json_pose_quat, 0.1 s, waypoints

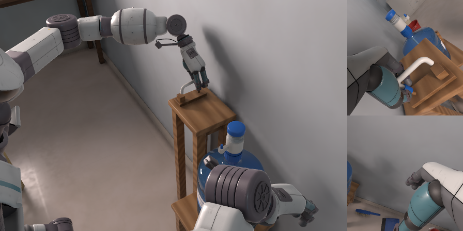R 677 -392 988, 0 0 -100, 100 0 0, 119, tips 21 -14 152, 30 130 154, 6 130 155. L 836 341 821, 21 -3 -98, -13 99 -6, 8, tips 22 -43 152, 34 -71 155, 8 -71 154. Camera 371 -672 1664, 24 70 -67, 93 -36 -4
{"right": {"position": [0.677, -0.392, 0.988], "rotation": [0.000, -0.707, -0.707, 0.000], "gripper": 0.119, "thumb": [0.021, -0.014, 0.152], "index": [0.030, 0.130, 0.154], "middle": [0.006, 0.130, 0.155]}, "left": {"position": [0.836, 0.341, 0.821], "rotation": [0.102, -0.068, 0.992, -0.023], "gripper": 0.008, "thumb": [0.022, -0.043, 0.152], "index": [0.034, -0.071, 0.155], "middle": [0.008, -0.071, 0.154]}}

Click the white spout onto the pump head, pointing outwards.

{"right": {"position": [0.677, -0.393, 0.988]}, "left": {"position": [0.811, 0.278, 0.851], "rotation": [0.100, -0.068, 0.992, -0.017], "gripper": 0.000, "thumb": [0.024, -0.062, 0.146], "index": [0.032, -0.061, 0.151], "middle": [0.008, -0.063, 0.151]}}
